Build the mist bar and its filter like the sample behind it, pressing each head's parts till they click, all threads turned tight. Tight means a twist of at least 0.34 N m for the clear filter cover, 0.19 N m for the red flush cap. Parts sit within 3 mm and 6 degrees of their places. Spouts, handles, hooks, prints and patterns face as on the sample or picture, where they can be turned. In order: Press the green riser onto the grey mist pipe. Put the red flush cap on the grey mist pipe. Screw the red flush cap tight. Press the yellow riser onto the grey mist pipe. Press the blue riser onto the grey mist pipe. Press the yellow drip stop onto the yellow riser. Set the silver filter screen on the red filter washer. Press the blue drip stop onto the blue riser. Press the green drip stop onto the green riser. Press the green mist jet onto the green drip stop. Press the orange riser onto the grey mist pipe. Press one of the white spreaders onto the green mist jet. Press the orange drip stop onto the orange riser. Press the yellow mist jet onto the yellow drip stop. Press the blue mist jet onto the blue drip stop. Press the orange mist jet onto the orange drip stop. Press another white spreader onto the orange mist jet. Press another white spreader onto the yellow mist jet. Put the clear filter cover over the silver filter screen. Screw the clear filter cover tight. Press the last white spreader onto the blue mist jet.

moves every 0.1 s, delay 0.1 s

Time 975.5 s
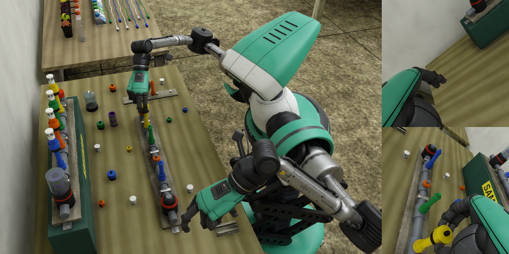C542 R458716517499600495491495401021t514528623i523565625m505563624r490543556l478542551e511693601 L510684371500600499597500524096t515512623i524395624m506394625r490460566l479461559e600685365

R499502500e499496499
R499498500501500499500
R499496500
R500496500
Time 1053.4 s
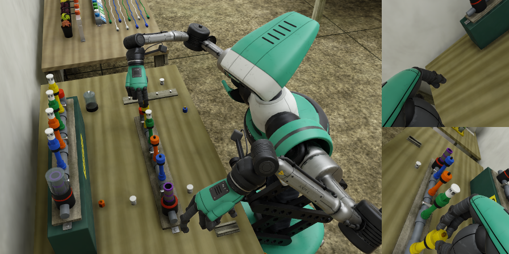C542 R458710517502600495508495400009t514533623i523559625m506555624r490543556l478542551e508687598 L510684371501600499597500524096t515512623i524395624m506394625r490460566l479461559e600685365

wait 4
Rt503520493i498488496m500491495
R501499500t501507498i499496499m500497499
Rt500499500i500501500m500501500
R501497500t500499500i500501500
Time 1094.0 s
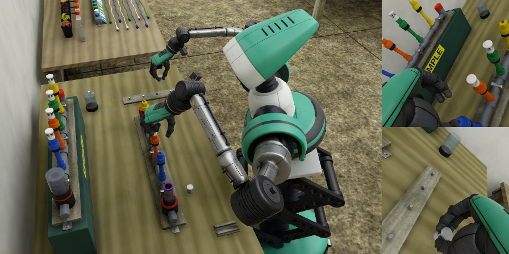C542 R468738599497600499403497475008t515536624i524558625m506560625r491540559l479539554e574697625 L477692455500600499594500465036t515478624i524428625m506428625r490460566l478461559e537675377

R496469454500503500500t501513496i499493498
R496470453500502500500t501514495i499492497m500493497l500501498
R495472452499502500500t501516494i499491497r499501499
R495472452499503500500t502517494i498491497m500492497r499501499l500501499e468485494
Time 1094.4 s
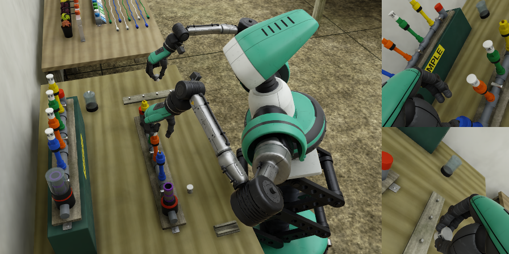C542 R466725580497600500402497479008t515536624i524558625m506560625r491541558l479540552e564694625 L477692455500600499594500465036t515478624i524428625m506428625r490460566l478461559e537675377

R496473452500503500500t501514495i498493497m500493497e466481491
R496474451500503500500t501512496i498493498m500494497r500501499l500501499e465479487
R496476450t501511497i499494498r500501499e464479483
R495476450499502500500t501513496i499493498m500493497
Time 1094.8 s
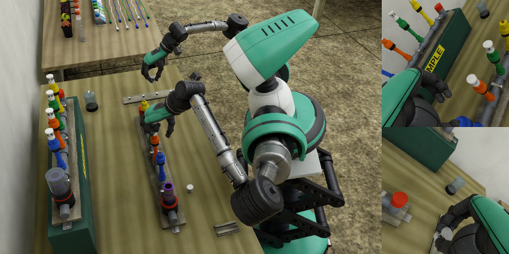C542 R464714560497600500401497483008t515536624i524558625m506560625r490542557l478541551e550687621 L477692455500600499594500465036t515478624i524428625m506428625r490460566l478461559e537675377

R495477450500503500500t501511497m500494498r500501499
R495478449500503500500i498494498
R496480449500503500500
R496482451499503501500e471477467
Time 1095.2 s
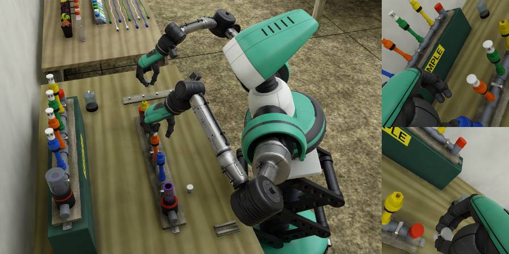C542 R461705539497600500401497487008t515535625i524558625m506559625r490543556l478542551e534678611 L477692455500600499594500465036t515478624i524428625m506428625r490460566l478461559e537675377

R497487457499503501500
R497492464
R498499474500501500500
R499505484
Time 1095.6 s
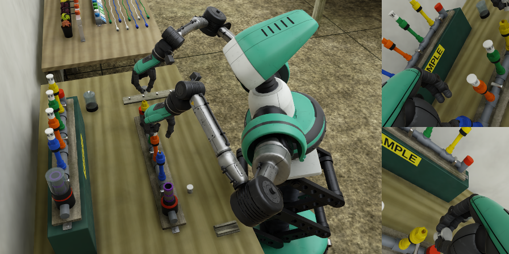C542 R459699521496600499400496491008t515535625i523558625m506559625r490543555l478542551e523670598 L477692455500600499594500465036t515478624i524428625m506428625r490460566l478461559e537675377

R499505493
hold
hold
hold
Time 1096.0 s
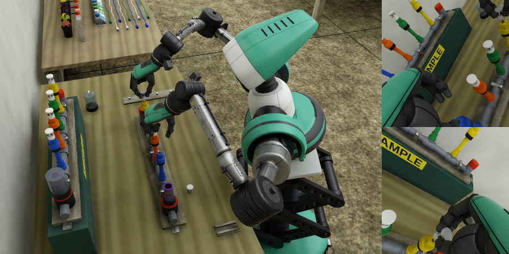C542 R459700517497600499400497492008t515535625i523558625m506559625r490543555l478542551e521670595 L477692455500600499594500465036t515478624i524428625m506428625r490460566l478461559e537675377

R501500500
hold
R500501500502500500500
R500502500504500500500
R500505499505500500500
R500507499505500500500
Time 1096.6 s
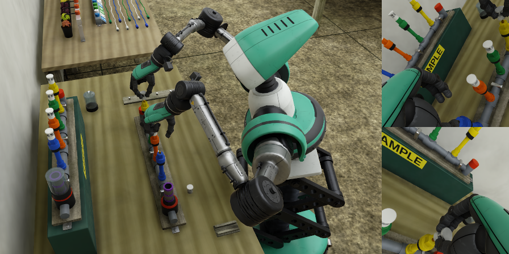C542 R459701517497600502400497491008t515535625i523558625m506559625r490543555l478542551e520669594 L477692455500600499594500465036t515478624i524428625m506428625r490460566l478461559e537675377

R500508500504500500500
R500507500
R501507500
R501506500
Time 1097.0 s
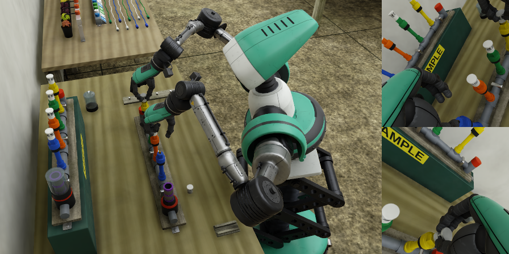C542 R459704517497600507400497491008t515535625i523558625m506559625r490543555l478542551e519669593 L477692455500600499594500465036t515478624i524428625m506428625r490460566l478461559e537675377

hold
Rt502513496i499493498m500493497
Rt502515495i499493497m500492496
Rt502517494i499492497
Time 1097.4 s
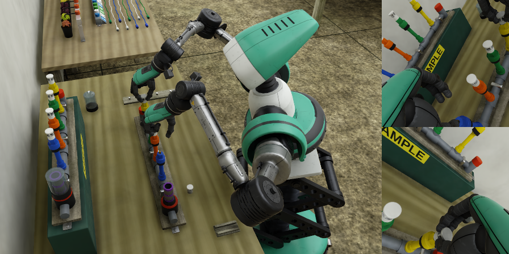C542 R459705517496600507400497491008t515535625i524558625m506559625r490543555l478542551e519670593 L477692455499600499594500465036t515478624i524428625m506428625r490460566l478461559e537675377

R500504501t502520492i498491496m499490495
R500508500t503526488i497488495m499487493
R500513500t503527488i497487495e500501501
R500516501
R500518501500500499500
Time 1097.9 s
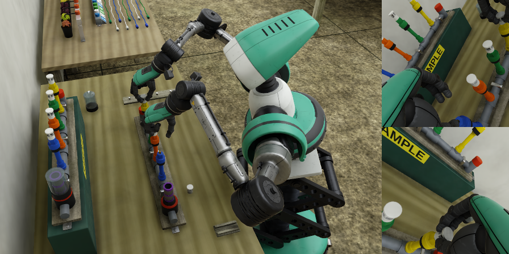C542 R459706517495600507400496491007t515536624i523557625m506559624r490543555l478542551e519670593 L477692455499600499594500465035t515478624i524428625m506428625r490460566l478461559e537675377

R500519500t503528488m500488495
hold
hold
hold
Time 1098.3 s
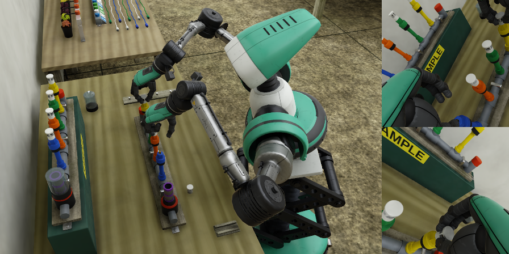C542 R459706517494600507401495492007t515536624i524558625m506559624r490543555l478542551e519670594 L478692455499600499594500465035t515478624i524428625m506428625r490460566l478461559e537675377

R499508501
R499501501
R499497500
R500496500
R500496500
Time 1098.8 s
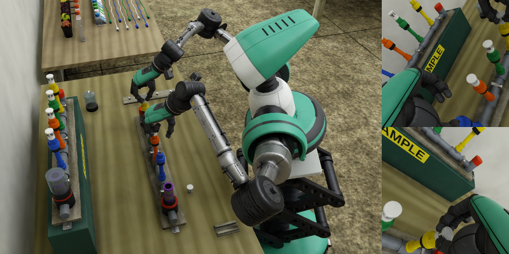C542 R459706517496600507400497492007t515536624i524558625m506559624r490543555l478542551e519670593 L477692455500600499594500465035t515478624i524428625m506428625r490460566l478461559e537675377

hold
hold
hold
Rt501514495i499493497m500493497
R500499500t500501500i500501500m500500501
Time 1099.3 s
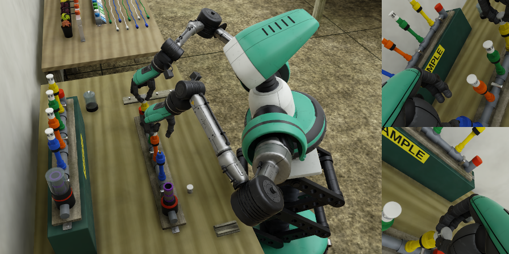C542 R459705517496600507400497491007t515537624i524558625m506560625r490543555l478542551e519669593 L477692455499600499594500465035t515478624i524428625m506428625r490460566l478461559e537675377

Rt500499500m500501500
Rt500499500i499502500m500502500
R500499500t500499499i500502500m500503499
R500497500t500499499i500503500m500504500
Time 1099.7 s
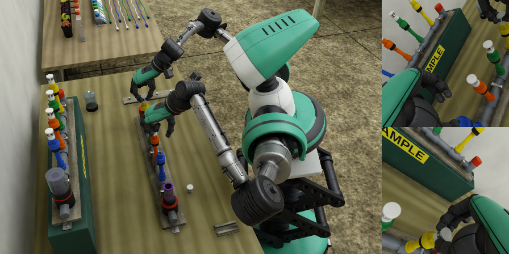C542 R459705517496600507400497491012t515534624i524560625m506561625r490543555l478542551e519669593 L477692455499600499594500465035t515478624i524428625m506428625r490460566l478461559e537675377

R500489500t500491499i500508500m500509500r500499504l500499503
R498482502t500483500i500513500m500513501
R491479507500499500500t500477499i500516500m500517500r500498507l501498506
R482483514499498499500t500480500i500518500m500518500r500499504l500499503
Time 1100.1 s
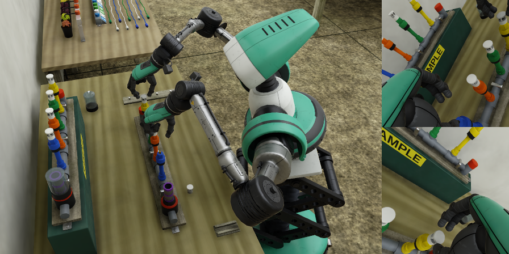C542 R458700517496600507400497491033t515523624i524570625m506572625r490542559l478541553e519668593 L477692455500600499594500465035t515478624i524428625m506428625r490460566l478461559e537675377

R471493523499497499500i500514500m500513500r500500502e503505507
R463504530499496500500m500506500r500500502l500500502e502510509
R459510533498496500500m500502500e500514509
R458513534498496500500e498516507
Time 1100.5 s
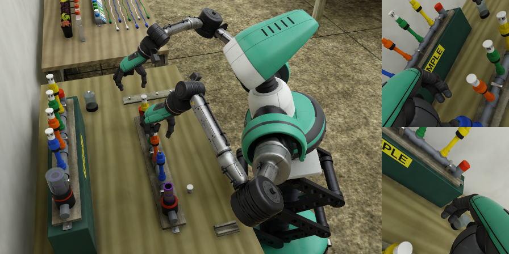C542 R443699529497600505401498486065t515507624i524586625m506587625r490541563l478540557e520671595 L477692455500600499594500465035t515478624i524428625m506428625r490460566l478461559e537675377

R459516533499496500500r500500502l501500502e496516504
R459519532499496500500e494515500
R460519531498496500500r500500502
R461523531498496500500r500499501l500499501
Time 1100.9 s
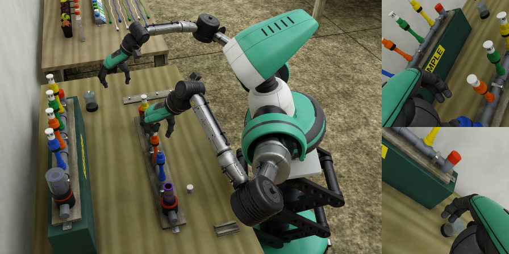C542 R428704541498600503402498481066t515506624i524586625m506587625r490541565l479540559e518676596 L477692455499600499594500465035t515478624i524428625m506428625r490460566l478461559e537675377

R462525530499496500500
R464524528499496500500
R469523523499497500500
R475520519499498500500
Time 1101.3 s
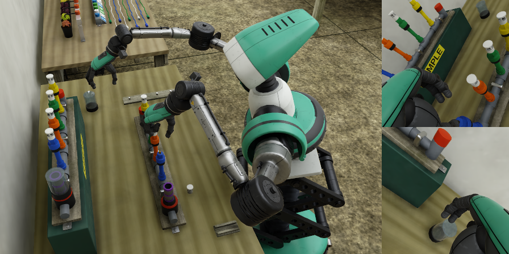C542 R413714554499600501403499475066t515506624i524586625m506587625r490540566l479539560e513683592 L477692455500600499594500465035t515478624i524428625m506428625r490460566l478461559e537675377

R482515513500498501500
R489511509
R495506504
hold
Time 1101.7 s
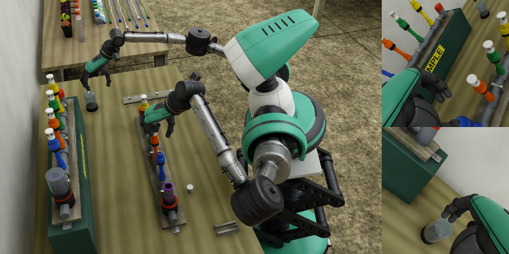C542 R406721559499600500404499473066t515506624i524586625m506587625r490540566l478539560e510687588 L477692455499600499594500465035t515478624i524428625m506428625r490460566l478461559e537675377

R500499500500500500500
hold
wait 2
R500500501
R501500503 B500500502
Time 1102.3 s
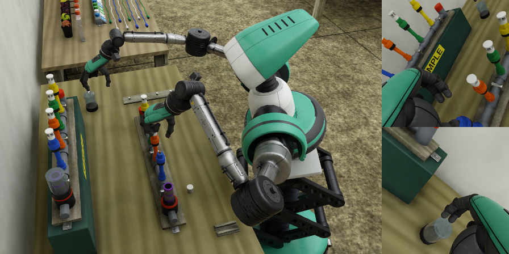C542 R406721559499600500404499473066t515506624i524586625m506587625r490540566l478539560e509687587 L477692455500600499594500465035t515478624i524428625m506428625r490460566l478461559e537675377

R502499506500501500500 B500500504
R503499508 B500500506
R504499510500502500500 B500500507
R505500511 B500500509
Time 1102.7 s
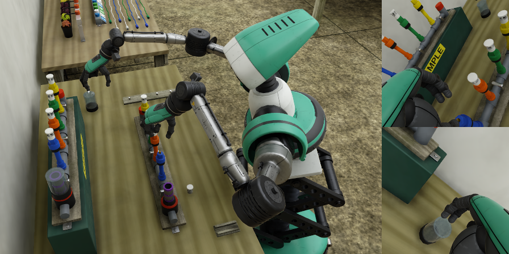C542 R406721560499600500404499473066t515506624i524586625m506587625r490540566l478539560e509687588 L477692454500600499594500466035t515478624i524428625m506428625r490460566l478461559e539675376

R505500514500502500500e507497511 B500500511
R506500515500503500500 B500500512
R506499518500503500500 B500500514
R507498519500503500500 B500500515
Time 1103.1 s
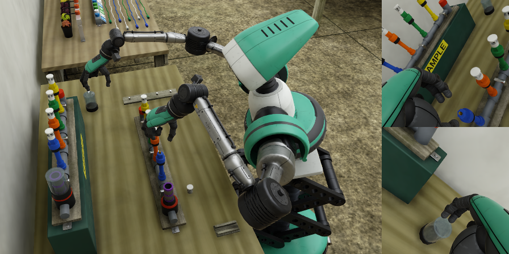C542 R406721560499600500404499473066t515506624i524586625m506587625r490540566l478539560e509687590 L479692450500600499595500469035t515478624i524428625m506428625r490460566l478461559e542676375

R508499521500503500500 B500500516
R509500523500503500500 B500500517
R509500525500504500500 B500500519
R509500526500504500500 B500500520
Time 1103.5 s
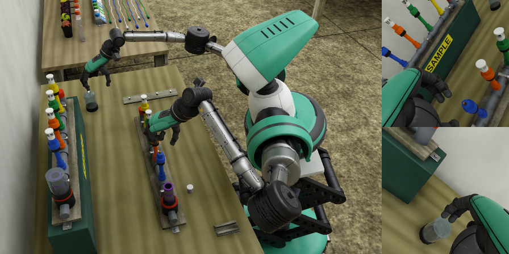C542 R406721560498600500404498473066t515506624i524586625m506587625r490540566l478539560e508688593 L481692444500600499597500474035t515478624i524428625m506428625r490460566l478461559e549675372

R509499527500504500500 B500500521
R510499528500504500500 B500500522
R511499529500505499500e514497516 B500500523
R511500530500505499500 B500500523
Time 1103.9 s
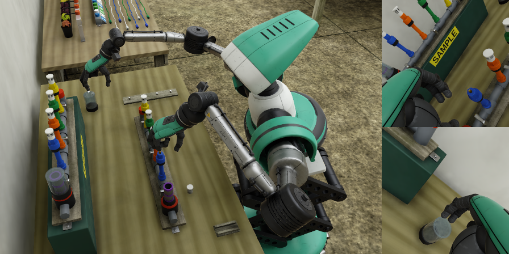C542 R406721559498600500404498473066t515506624i524586625m506587625r490540566l478539560e508688594 L484692438500600499598500480035t515478624i524428625m506428625r490460566l478461559e555676370

R511499531500505500500 B500500524
R512501532500505500500 B500500525
R512500532500505500500 B500500525
R512499533500505500500 B500500525
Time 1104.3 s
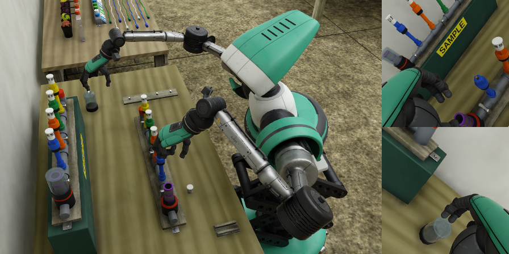C542 R406721559498600500404498473066t515506624i524586625m506587625r490540566l478539560e507688595 L488692431500600499599500487035t515478624i524428625m506428625r490460566l478461559e564675368

R512499533500505500500 B500500525
R512499533500505500500 B500500526
R512500533500505499500 B500500526
R511500533500505499500 B500500525
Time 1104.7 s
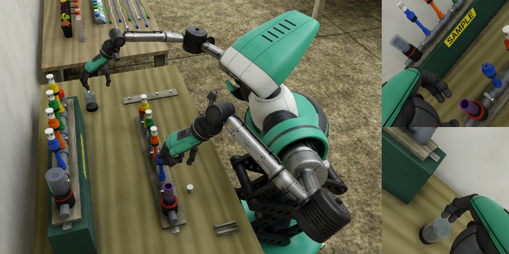C542 R406721559498600500404498473066t515506624i524586625m506587625r490540566l478539560e507690597 L493692423500600499600500494035t515478624i524428625m506428625r490460566l478461559e574675366

R511500532500505500500 B500500525
R512500532500505500500 B500500524
R512499531500504500500 B500500524
R511499531500504500500 B500500523
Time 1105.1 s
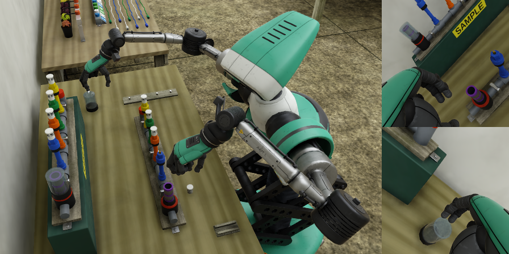C542 R406721559498600500404498473066t515506624i524586625m506587625r490540566l478539560e506692597 L499692416500600499600500501035t515478624i524428625m506428625r490460566l478461559e583675365

R510500529500504500500 B500500523
R510500529500505500500 B500500522
R510499527500505500500 B500500522
R510499526500504499500 B500500521
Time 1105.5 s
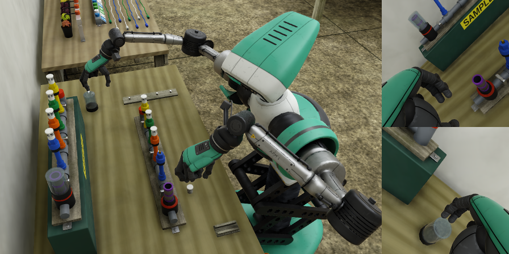C542 R406721559498600500404498473066t515506624i524586625m506587625r490540566l478539560e506693596 L504692410500600499600500508035t515478624i524428625m506428625r490460566l478461559e592675365

R509500525500503499500 B500500519
R508500523500503500500 B500500517
R507500521500503500500 B500500516
R507500520500503500500 B500500516
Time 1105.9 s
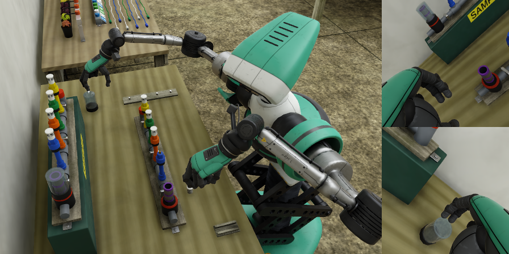C542 R406721559498600500404498472066t515506624i524586625m506587625r490540566l478539560e505694596 L510692405500600499599500514035t515478624i524428625m506428625r490460566l478461559e601675365

R507500518501503500500 B500500514
R506499516501503500500 B500500513
R505499514500502500500 B500500511
R504500512500502500500 B500500510
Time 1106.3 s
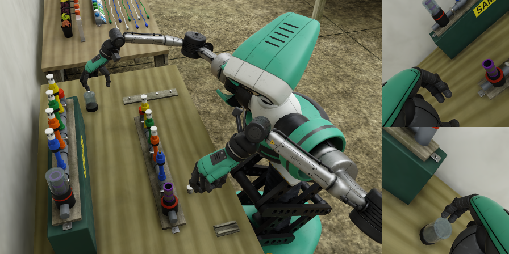C542 R406720559498600500404499473066t515506624i524586625m506587625r490540566l478539560e505695595 L513692402500600499598500518035t515478624i524428625m506428625r490460566l478461559e606675365

R503500510 B500500507
R502500508500501500500 B500500506
R502499506 B500500504
R501499504500501500500 B500500503
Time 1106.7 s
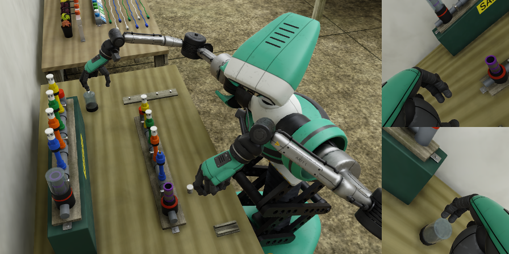C542 R406721559498600500404498472066t515506624i524586625m506587625r490540566l478539560e505695595 L515692400500600499598500520035t515478624i524428625m506428625r490460566l478461559e608675366

R501499502
hold
hold
R500500500
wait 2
R493502501500496500500 L506497493
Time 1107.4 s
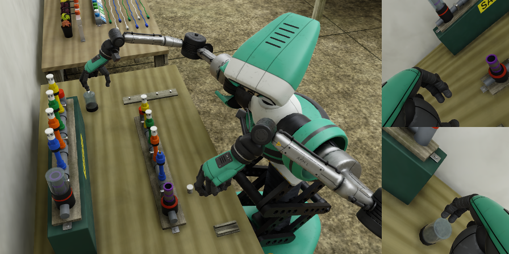C542 R406721559498600500404498473066t515506624i524586625m506587625r490540566l478539560e505695594 L516692400500600499598500521035t515478624i524428625m506428625r490460566l478461559e608675366

R485504502500492500500 L512494486
R479508502500489500500 L518492477
R478510502500489500500 L523492470
R481510502500490500500 L528494464
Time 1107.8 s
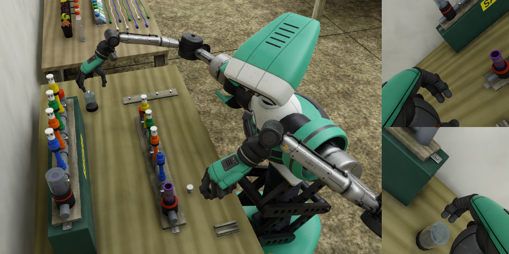C542 R399723560499600500408499461066t515506624i524586625m506587625r490540566l478539560e499695590 L521690393500600499598500520035t515478624i524428625m506428625r490460566l478461559e615681366

R487508501500493501500 L530498462
R493504501 L528502466500499499500
L524505471
R500500501500500500500 L517505479500500499500
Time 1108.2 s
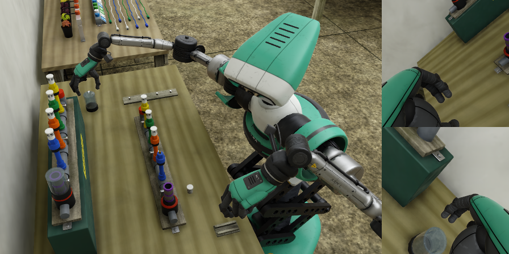C542 R394726560498600500411499454066t515506624i524586625m506587625r490540566l478539560e496695587 L531689380500600500598500521035t515478624i524428625m506428625r490460566l478461559e622689366

L511504486
L506502493
hold
hold
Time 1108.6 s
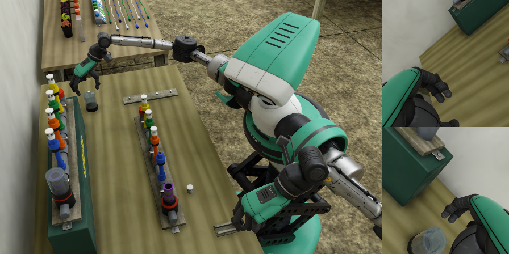C542 R394726560499600500411499454066t515506624i524586625m506587625r490540566l478539560e496695587 L536691373501600500598499521035t515478624i524428625m506428625r490460566l478461559e625695367

hold
R500509500t500507501i500495500m500495500 L500500500
R500519500
R500523500i500495500m500495500
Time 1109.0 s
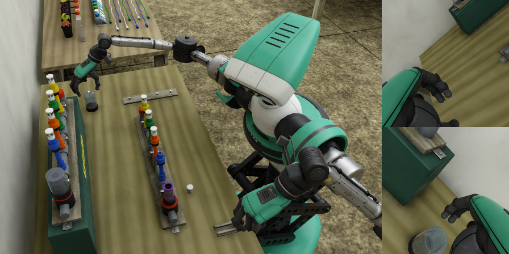C542 R394729560499600500411499454061t515509624i524584625m506585625r490540566l478539560e496695587 L537691373501600500598499521035t515478624i524428625m506428625r490460566l478461559e625695367

R500519500t500504500i500495500m500495500
R500510500t500503500i500495500m500495500
R500503500i500495500m500495500
Rt500504500i500495500m500495500
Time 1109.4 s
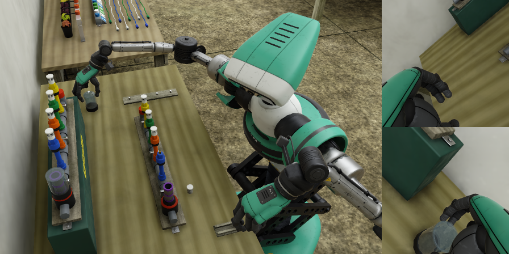C542 R394735560499600500411499454048t515515625i524577625m506578625r490540566l478539560e497696588 L537691373501600500598499521035t515478624i524428625m506428625r490460566l478461559e625695367

Rt500504500i500495500m500495500
Rt500504500i500495500m500495500
Rt500501500i500499500m500499500
Rt501512498i499495499m500495498r500500499l500501499
Rt501523495i498490498m500491497r500500497l501500497
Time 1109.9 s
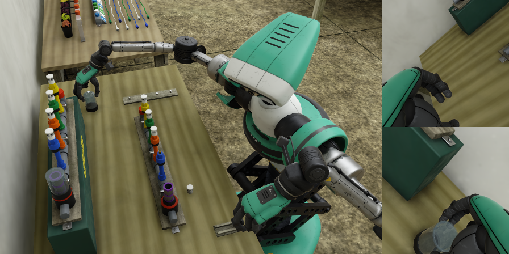C542 R394735560499600500411499454044t515515625i524574626m506574626r490540566l478539560e497696588 L537691373501600500598499521035t515478624i524428625m506428625r490460566l478461559e625695367

Rt502531492i498486497m500487496
Rm500487496r500500497l501501497
Rt502529492i499484496m500485495r500500497l501501497
Rr500500497
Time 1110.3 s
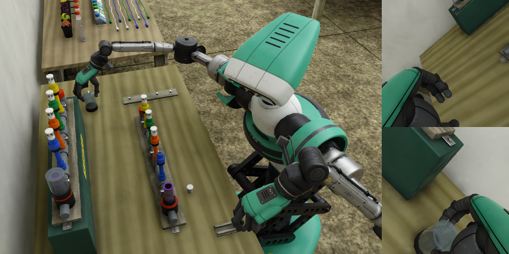C542 R394735560499600500411499454041t515518624i524574626m506574625r490540563l479539557e497696588 L537691373501600500598499521035t515478624i524428625m506428625r490460566l478461559e625695367

R500498500r500500497l500500498
R502491498500499500500
R505482493t502529492r500501497l500500498
R511477484500497500500
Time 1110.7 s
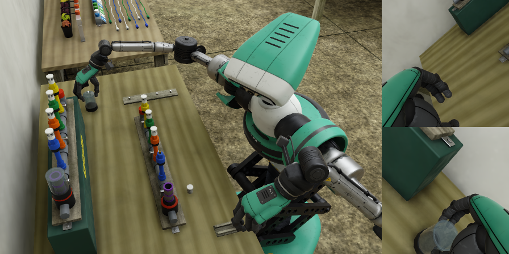C542 R394734560499600500412499453040t515518624i525573625m506574625r490540560l479540554e497696588 L536691373501600500598499521035t515478624i524428625m506428625r490460566l478461559e625695367

R518477474500495500500
R524479464500493500500r499501498l500501499
R528481459500492499500
R530481456500492499500
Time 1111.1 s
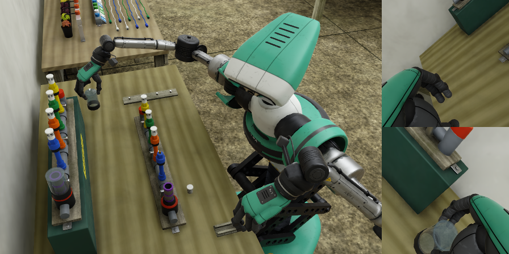C542 R402724548498600500416499447040t515518624i525573625m506574625r490541557l479540552e499695590 L537691373501600500598499521035t515478624i524428625m506428625r490460566l478461559e625695367

R530481456500492499500t503529492r500502499l500501499
R530482456499491500500
R529482455499491500500
R529481455499492499500e493493495
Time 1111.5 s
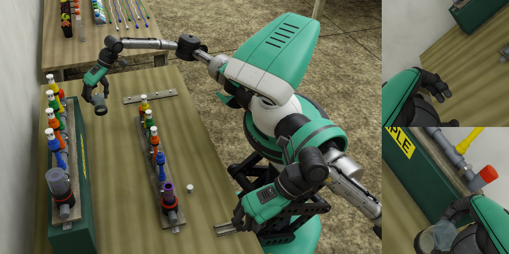C542 R413717531499600500422499438040t515518624i525573625m506574625r490543556l478542551e499695590 L537691373501600500598499521035t515478624i524428625m506428625r490460566l478461559e625695367

R530481455500492499500
R530481456500491500500
R530483456500491499500
R529481456499492499500
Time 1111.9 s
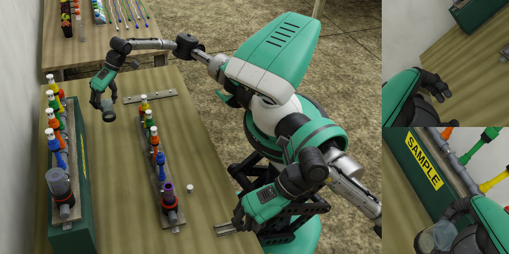C542 R425710513499600500430499429040t516518624i525573625m506574625r490543556l478542551e496692587 L537691373501600500598499521035t515478624i524428625m506428625r490460566l478461559e625694367

R530481456499492499500e486490485
R530481456499492500500e486488482
R530481456500492500500e485487480
R530482455500491500500
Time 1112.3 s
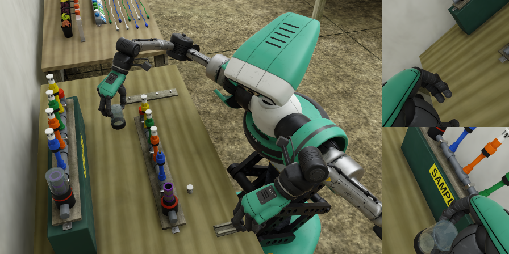C542 R437702494499600499438499421040t516518624i525573625m506574625r490543556l478542551e490688580 L537691373501600500598499521035t515478624i524428625m506428625r490460566l478461559e625695367

R530482455500491500500
R530482456499492499500
R530481456499492499500
R530481456500492500500e489484468
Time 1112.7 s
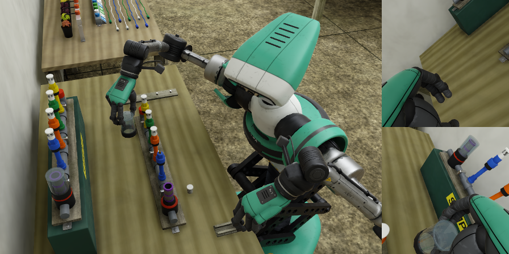C542 R450695475500600499449499414040t516518624i525573625m506574625r490543556l478542551e483683569 L537691373501600500598499521035t515478624i524428625m506428625r490460566l478461559e625695367

R530481456500492500500e490482464
R530482456500491500500e492483463
R530486455499491500500e494485463
R530494455499492500500
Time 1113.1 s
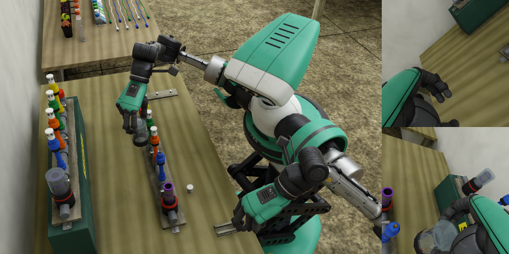C542 R462687456500600499459500409040t516518624i525573625m506574625r490543556l478542551e478676554 L537691373501600500598499521035t515478624i524428625m506428625r490460566l478461559e625695367

R530505456499492500500
R529516458499492500500
R527522460500493500500
R523523466500494500500e498503475
